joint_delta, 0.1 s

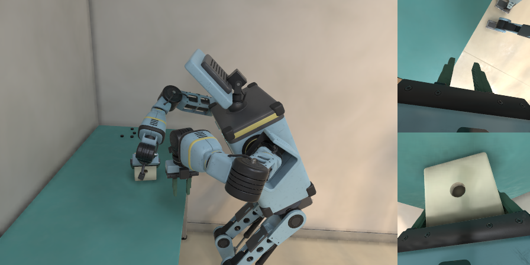R joints 138 -5 -127 82 -76 100 -18, 503 -104 55, 3 -71 -70, 100 4 1, 100. L joints 152 61 -109 132 -71 88 -16, 369 256 145, -1 0 -100, -99 -11 1, 36. Torso joints 383. Base. Camera 477 1219 786, -15 -91 -39, -99 14 5

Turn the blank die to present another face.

R510513511511504497498485 L501500500501500500501500
